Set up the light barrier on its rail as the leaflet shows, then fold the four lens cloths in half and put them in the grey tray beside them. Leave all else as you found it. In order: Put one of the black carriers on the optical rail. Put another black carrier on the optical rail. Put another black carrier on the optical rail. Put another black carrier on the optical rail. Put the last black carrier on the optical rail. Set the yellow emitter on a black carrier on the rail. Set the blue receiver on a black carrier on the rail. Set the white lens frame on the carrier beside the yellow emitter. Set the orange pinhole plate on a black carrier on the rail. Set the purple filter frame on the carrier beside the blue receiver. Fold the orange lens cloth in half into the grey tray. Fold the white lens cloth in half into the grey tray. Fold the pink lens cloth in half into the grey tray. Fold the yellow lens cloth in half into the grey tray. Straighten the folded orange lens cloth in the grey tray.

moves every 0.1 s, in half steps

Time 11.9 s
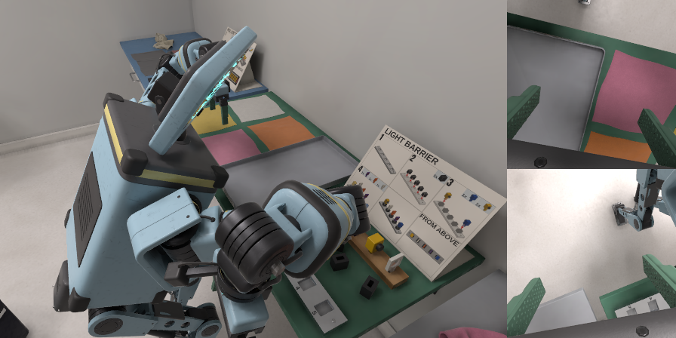C539 R488630312477597505470488595110e543616360 L466642500500600500454500589110e417617552

R462476540504520526500e508524497
R463472546502522526500e508526497
R464468554502524528500e507530495
R467464562505526530500e507532493
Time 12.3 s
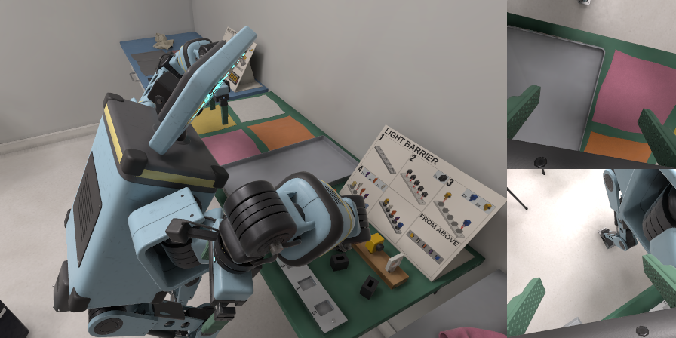C539 R480624323459590513490482598110e544622358 L466642500500600500454500589110e417617552

R472462567505530530500
R477460574503534530500
R482460582503534532500e504536489
R491460588505536532500e504538487
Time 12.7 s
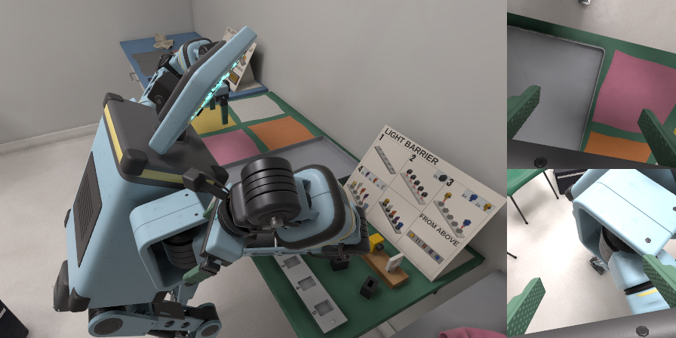C539 R475615340444579526518481596110e545628357 L466642500500600500454500589110e417617552

R500462595503540530500e504540487
R510466602502542528500e503536491
R520470604502544528500e502540490
R533474608500546526500e500538486
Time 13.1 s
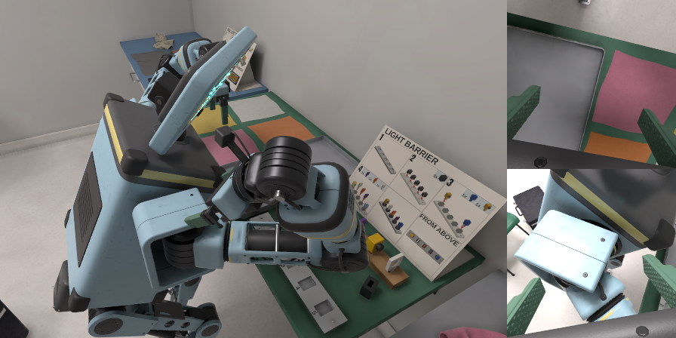C539 R478608362440566546551488585110e546637355 L466642500500600500454500589110e417617552

R544482613498548525500e498536486
R552492613497548523500e498540486
R560500616495548519500e498536486
R569510617492548515500e497528490
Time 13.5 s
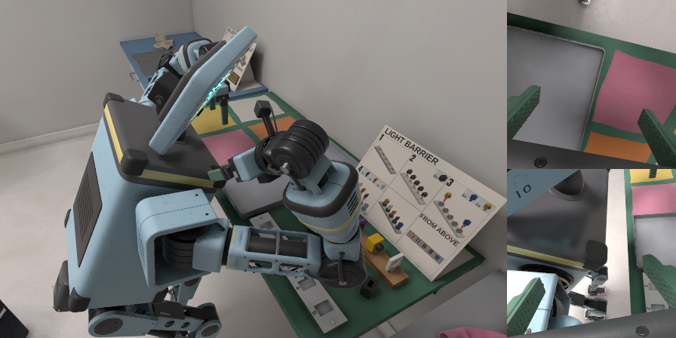C539 R490606387450559563578501562110e545645352 L466642500500600500454500589110e417617552

R569522619489544510500e497522494
R560532612486532502500e499514496
R543536599484520498500e500500502
R525534583483510495500e502484510
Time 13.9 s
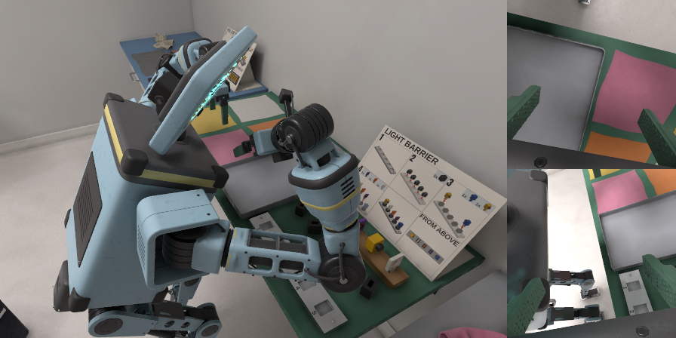C539 R502613410461566564589509544110e545647352 L466642500500600500454500589110e417617552

R511532573482502491500e503474518
R502534564482496491500e503472518
R497536561482494491500e502470516
R499538557482494491500e502470514
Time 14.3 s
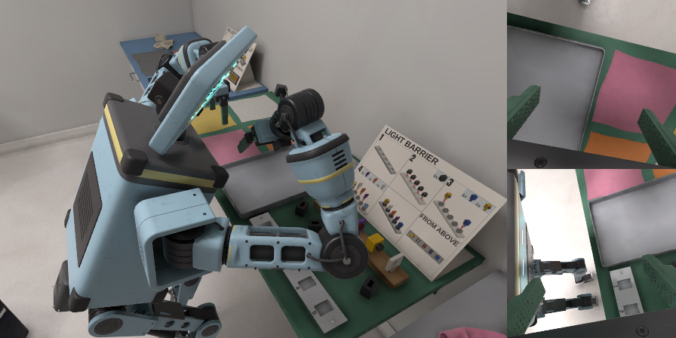C539 R502620424465577553588509546110e546642356 L466642500500600500454500589110e417617552

R500542553482496489500e500466516
R503546548482496489500e500468514
R505548544482496489500e500472512
R508550539482496489500e498470514
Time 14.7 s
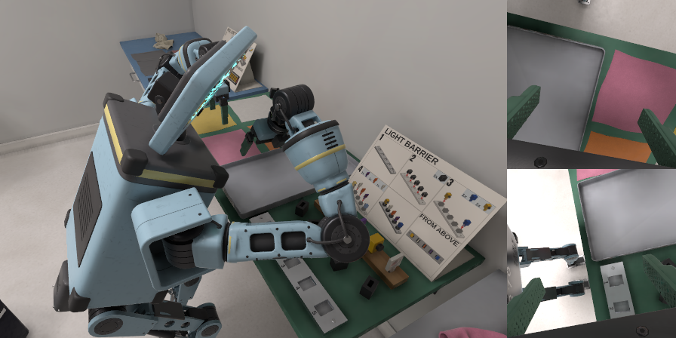C539 R503631434470586540588508547110e546635360 L466642500500600500454500589110e417617552

R511552535484498488500e497468509
R514554528484498488500e498476510
R518552524484500488500e497474509
R519552519484500488500e498474510
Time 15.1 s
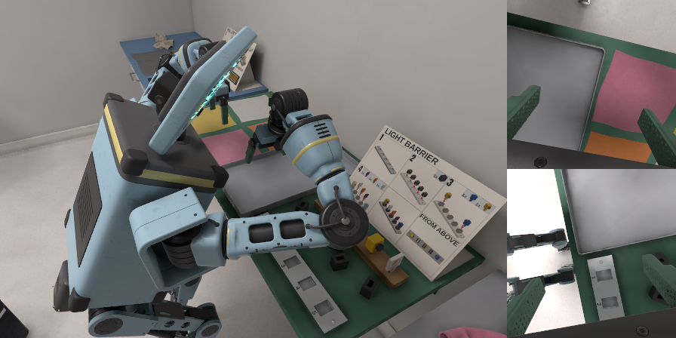C539 R507643441477593528588507547110e545629362 L466642500500600500454500589110e417617552

R523552515486500486500e495476509
R524550512486500488500e497478505
R528548508486500488500e497480505
R527544504486500488500e495476507
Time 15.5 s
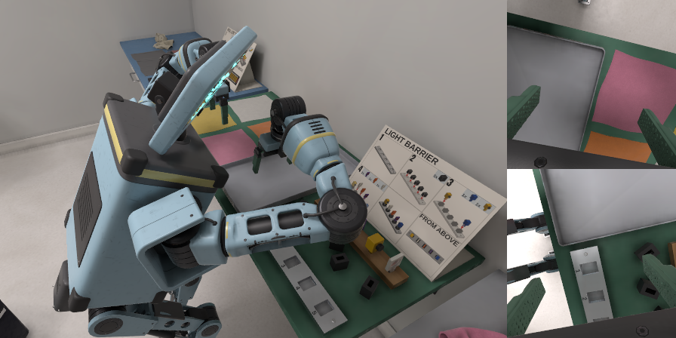C539 R512654443486597517588504547110e545624364 L466642500500600500454500589110e417617552

R527542502488500490500e496482503
R528540500488500490500e496480501
R528536496489500492500e496482501
R525530494491502491500e496486503
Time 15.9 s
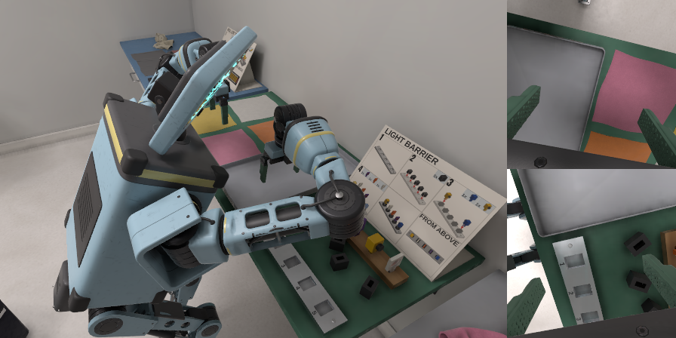C539 R518662443492599508588503547110e544620365 L466642500500600500454500589110e417617552

R525528494491502491500e498490500
R523524494493500493500e496488503
R519520493493500495500e498490498
R517518493493500495500e498492500
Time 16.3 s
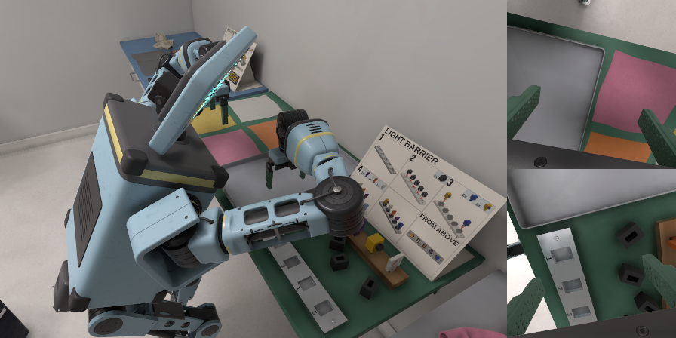C539 R523667441497600503589501546110e543618365 L466642500500600500454500589110e417617552

R514514496495500495500e498494502
R510510497497502496500e498494500
R508506497498502498500
R504504497498500498500
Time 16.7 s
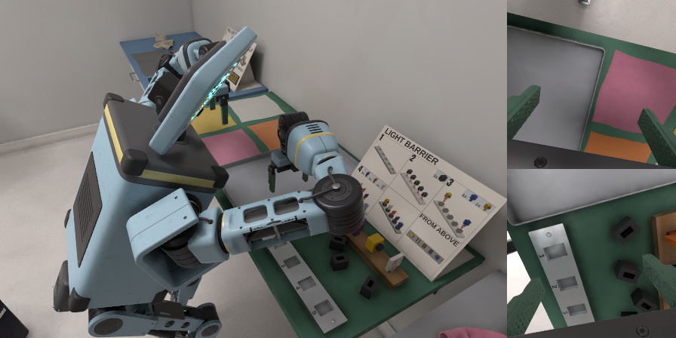C539 R525669441500600500589500545110e543617365 L466642500500600500454500589110e417617552

R502502500
hold
hold
hold
R502504502500496500497
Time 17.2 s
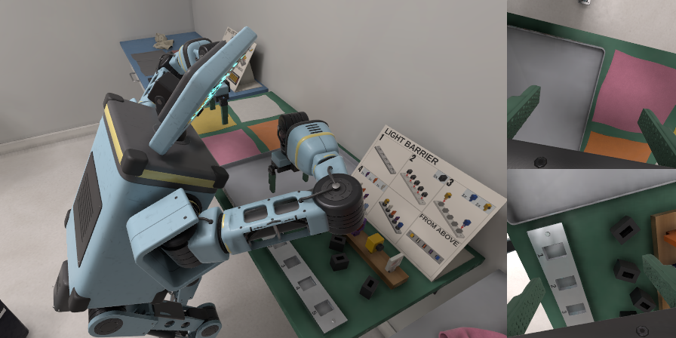C539 R525670441500600500589500546110e543617365 L466642500500600500454500589110e417617552

R509510505500492500489
R515520508500486500500
R522528513500480500489
R531536517500474500500
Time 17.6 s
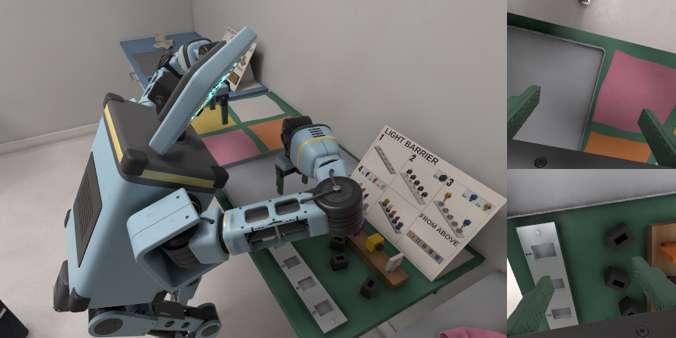C539 R529675443500600500582500557088e543620367 L466642500500600500454500589110e417617552

R535542519500468500489
R536544521500466500500
R536542521500468500492
R531538517500472500500
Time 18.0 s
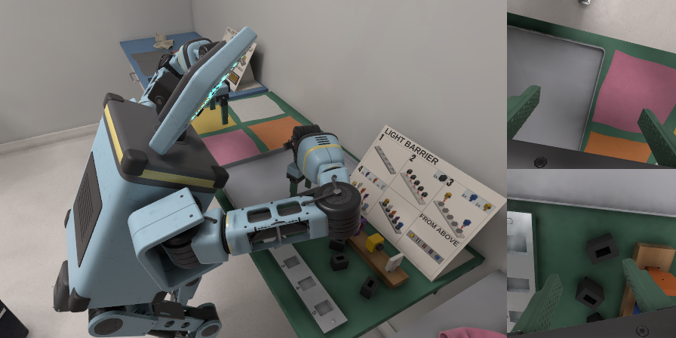C539 R537684448500600500566500575069e545626370 L466642500500600500454500589110e417617552

R526532514500476500497
R518522509500484500500
R511512506502490500500
R505506503
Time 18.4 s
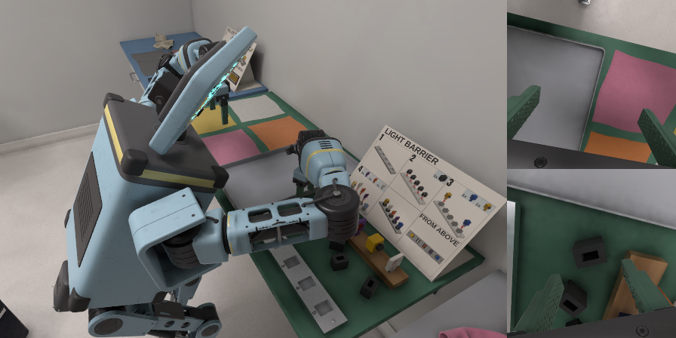C539 R541688450500600500557500582066e545630372 L466642500500600500454500589110e417617552

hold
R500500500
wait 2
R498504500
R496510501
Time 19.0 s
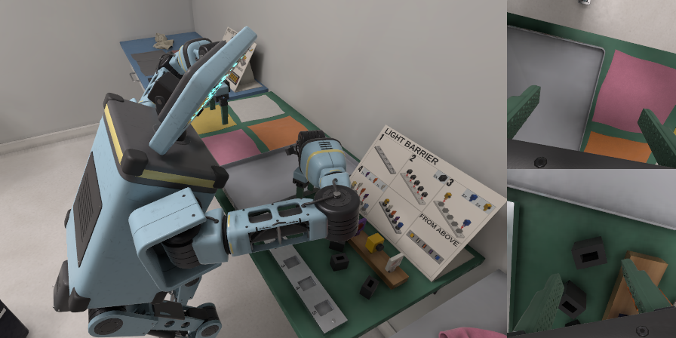C539 R540689450500600501557500582066e545630372 L466642500500600500454500589110e417617552

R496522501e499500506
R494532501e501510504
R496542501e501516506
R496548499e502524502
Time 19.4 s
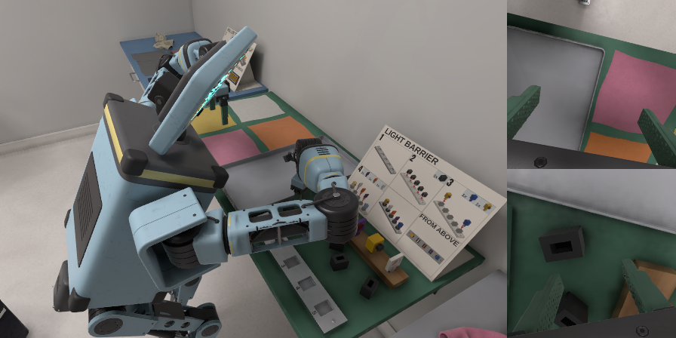C539 R539696450500600500557500582066e545632373 L466642500500600500454500589110e417617552

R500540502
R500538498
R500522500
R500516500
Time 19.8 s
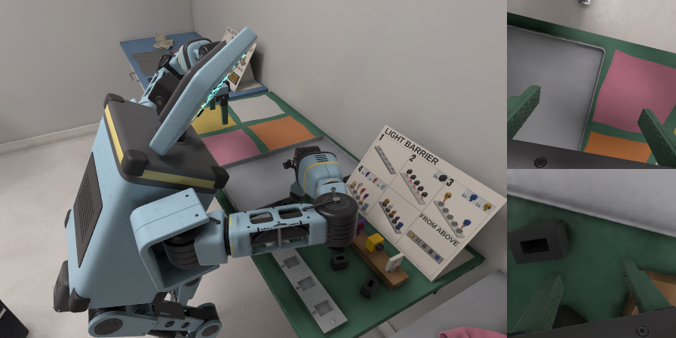C539 R539703450500600501557500582066e545636373 L466642500500600500454500589110e417617552

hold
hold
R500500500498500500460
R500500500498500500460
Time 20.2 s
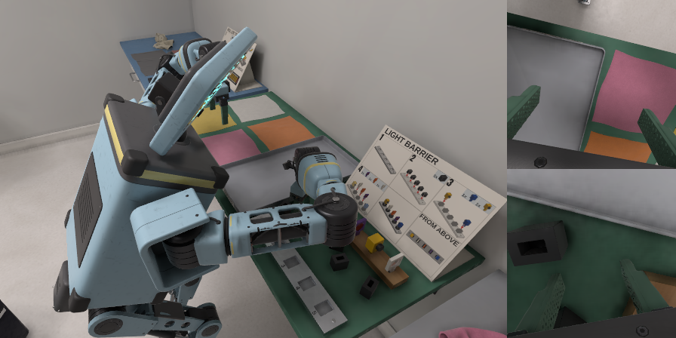C539 R539704450500600500557500582056e545637374 L466642500500600500454500589110e417617552

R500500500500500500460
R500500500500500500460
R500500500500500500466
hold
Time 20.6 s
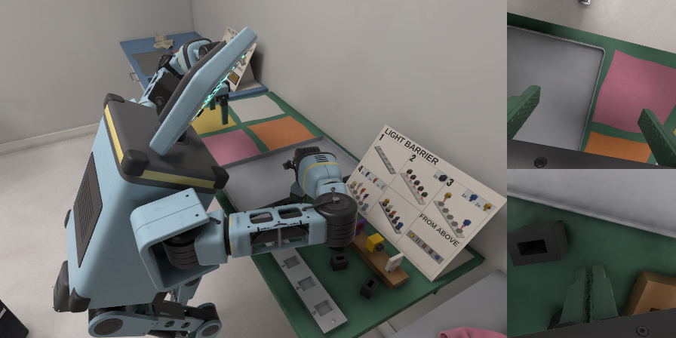C539 R539704450500600500557500582000e545637374 L466642500500600500454500589110e417617552

hold
hold
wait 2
R500496500500500500514
R500490500500500500511
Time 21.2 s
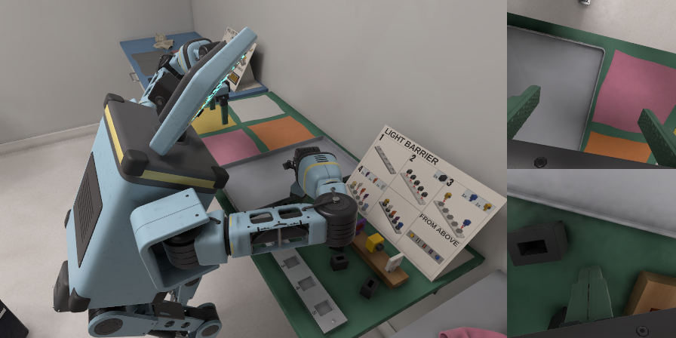C539 R539704450500600500557500582006e545637374 L466642500500600500454500589110e417617552

R500480500
R498472500500500500522
R494466501
R486464500500502500540
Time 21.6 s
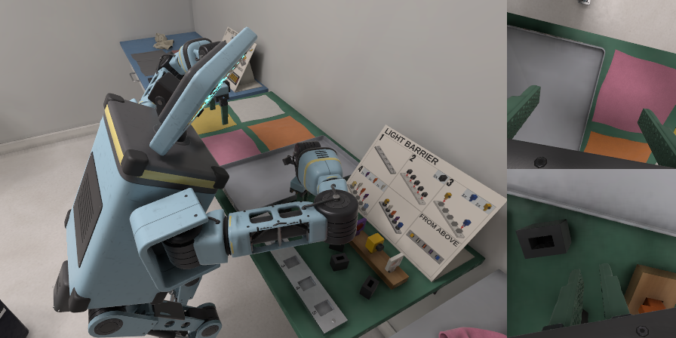C539 R539698450500600500557500582027e545634373 L466642500500600500454500589110e417617552

R475472498500506500529
R467480497500508500521
R461490496500508500500
R457496496500506500500
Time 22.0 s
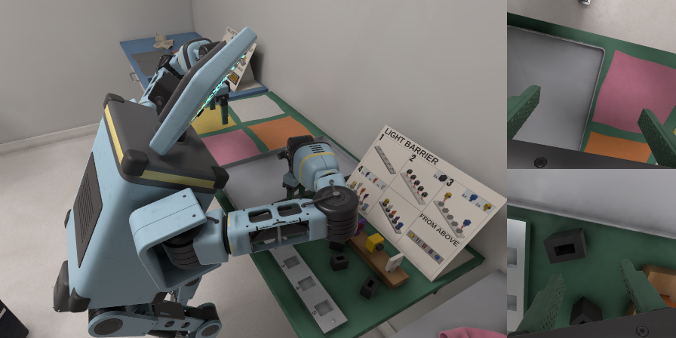C539 R532693449500600500561500579062e545631373 L466642500500600500454500589110e417617552

R457506498500506500500
R461514498500506500500
R475526498
R490536500e501514504
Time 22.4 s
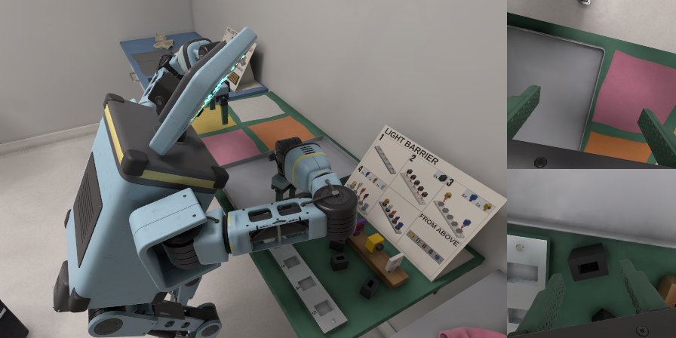C539 R524696449500600500564500577062e545632375 L466642500500600500454500589110e417617552

R496536499e500510502
R500530500
R500522500
R500514500
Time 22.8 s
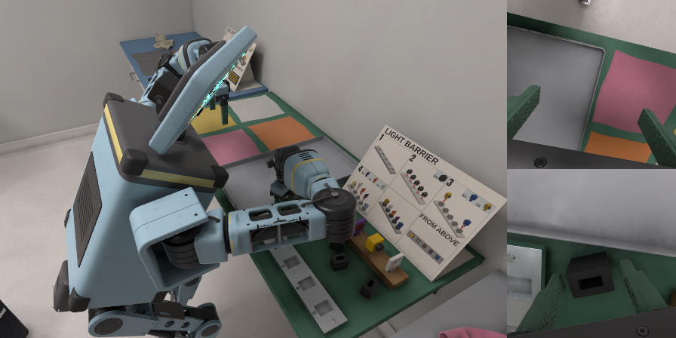C539 R523703449500600500564500577062e545635375 L466642500500600500454500589110e417617552

R500504500
hold
R500500500
hold
R500500500500500500494
hold
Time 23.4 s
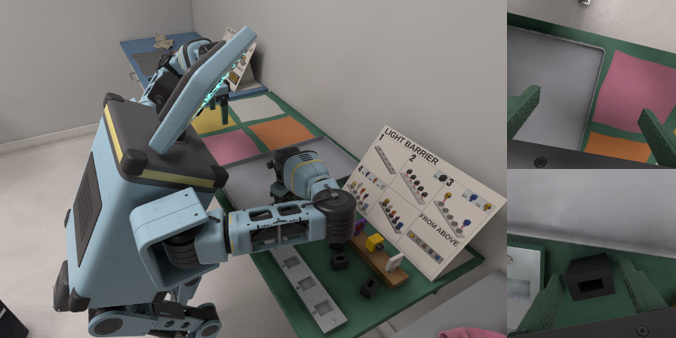C539 R523704449500600500564500577061e545635376 L466642500500600500454500589110e417617552

hold
R500500500500500500494
hold
R500500500500500500494
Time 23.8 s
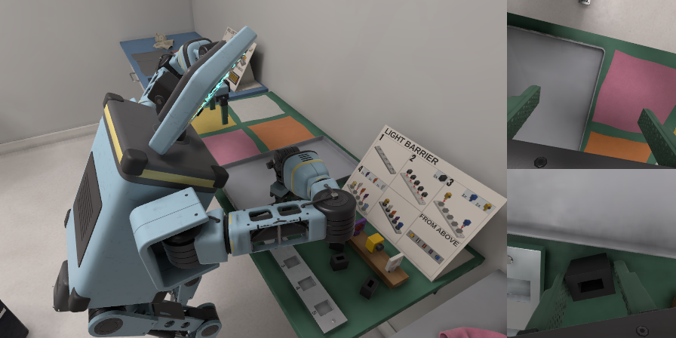C539 R523704449500600500564500577050e545635376 L466642500500600500454500589110e417617552

hold
R500500500500500500494
hold
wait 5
R500496500
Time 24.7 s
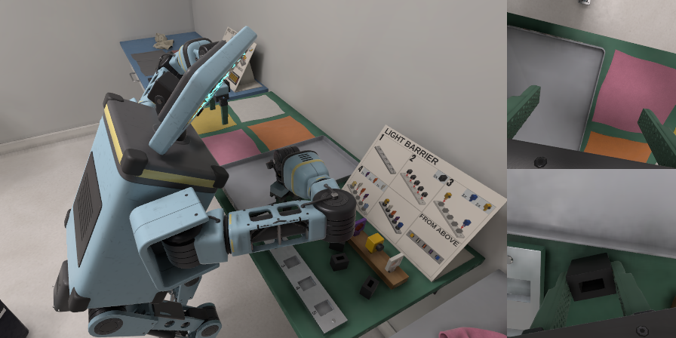C539 R523704449500600500564500577044e545635376 L466642500500600500454500589110e417617552

R500488500
R500478498
R497470494
R490466485500504500500
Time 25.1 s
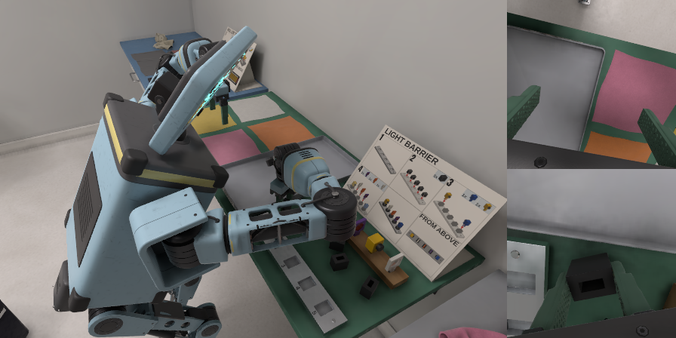C539 R523699448500600500564500577044e545633375 L466642500500600500454500589110e417617552

R483468478500510500500
R477476471500520500500
R474486465500526500500
R472492462500528500500
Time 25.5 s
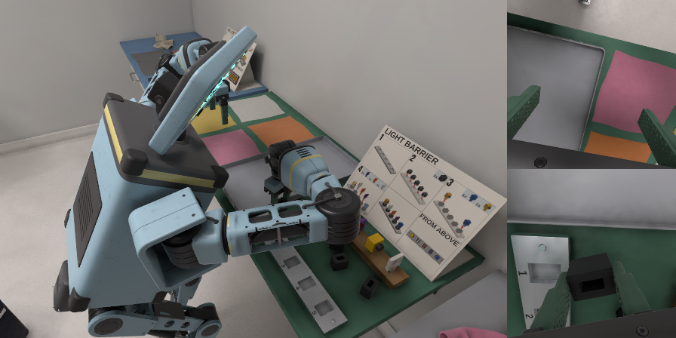C539 R518694442500600500574500567044e545630370 L466642500500600500454500589110e417617552

R472494462500530500500
R470500464500526500500
R469504466500520502500
R471506470498514502500e502496484
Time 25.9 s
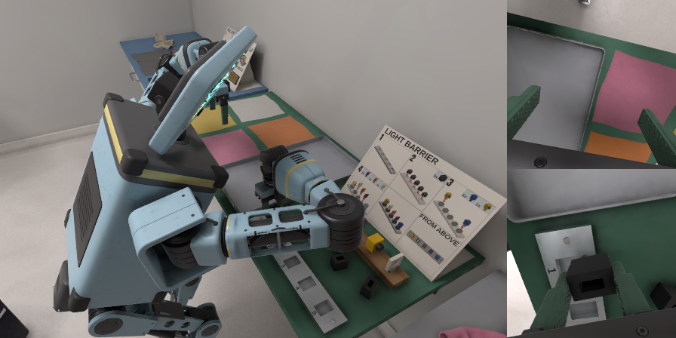C539 R512694434500600501586500552044e545630364 L466642500500600500454500589110e417617552

R476508475498510500500
R483508484500506500500
R489506492500504500500
R495502495
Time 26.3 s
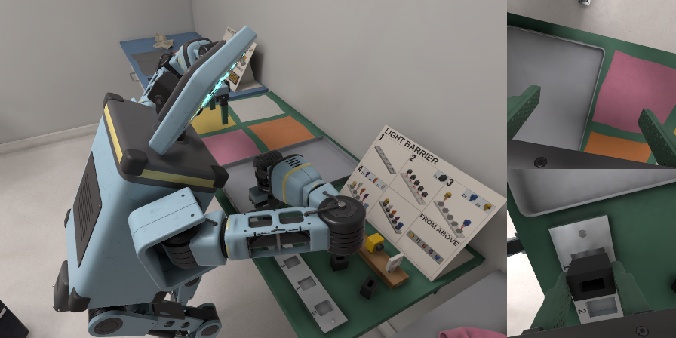C539 R508695430500600500588500547044e545630363 L466642500500600500454500589110e417617552

hold
hold
hold
R500502500
R500506500
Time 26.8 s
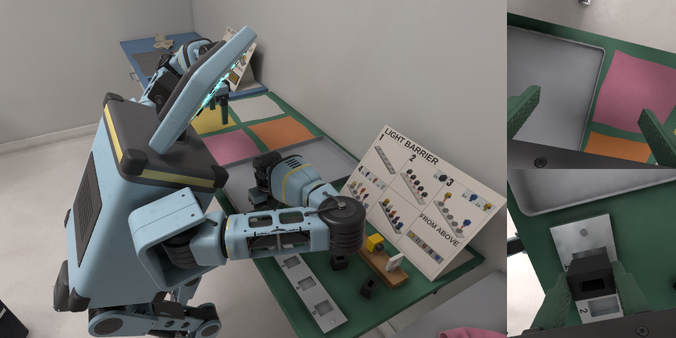C539 R508696430500600500588500547044e545630363 L466642500500600500454500589110e417617552

R500508500
R500508502
R500510502
R500510500500498500500
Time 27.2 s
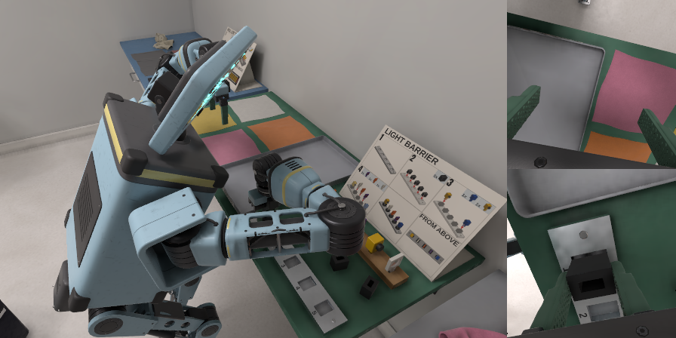C539 R508698430500600500588500547044e546631363 L466642500500600500454500589110e417617552

R500508500
R500508500
R500510500
R500510498
